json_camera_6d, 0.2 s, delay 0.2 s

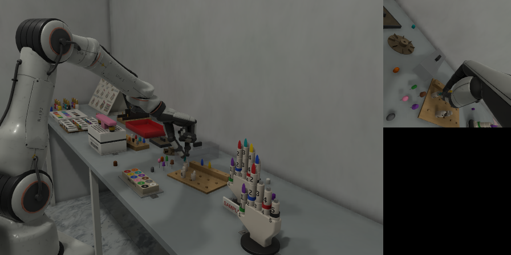R -27 96 1269, 22 97 12, 79 -25 55, 0, tips 21 57 176, 23 77 178, 9 64 89, -15 60 80, -31 60 72. Base. Camera 508, 2 -97 -26
{"arm": {"position": [-0.027, 0.096, 1.269], "rotation": [-0.565, 0.025, 0.825, 0.794, -0.254, 0.552], "gripper": 0.000, "thumb": [0.021, 0.057, 0.176], "index": [0.023, 0.077, 0.178], "middle": [0.009, 0.064, 0.089], "ring": [-0.015, 0.060, 0.080], "little": [-0.031, 0.060, 0.072]}, "base": [0.000, 0.000, 0.000]}

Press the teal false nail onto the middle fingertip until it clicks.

{"arm": {"position": [-0.026, 0.104, 1.271], "rotation": [-0.565, 0.027, 0.824, 0.794, -0.253, 0.553], "gripper": 0.000, "thumb": [0.022, 0.065, 0.174], "index": [0.024, 0.069, 0.175], "middle": [0.009, 0.064, 0.089], "ring": [-0.015, 0.061, 0.080], "little": [-0.031, 0.060, 0.072]}, "base": [0.000, 0.000, 0.000]}
